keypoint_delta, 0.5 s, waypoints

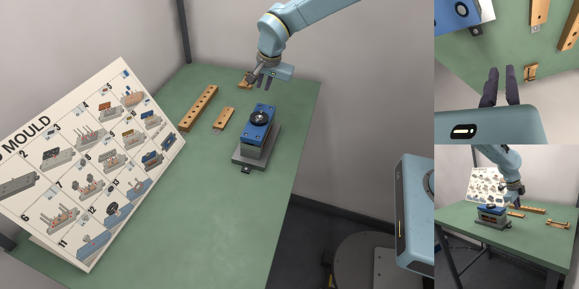R 108 452 696, -13 98 17, -91 -19 36, 14. Camera 570, -5 71 70, 100 6 0

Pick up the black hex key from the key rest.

R514521544480485554487497490
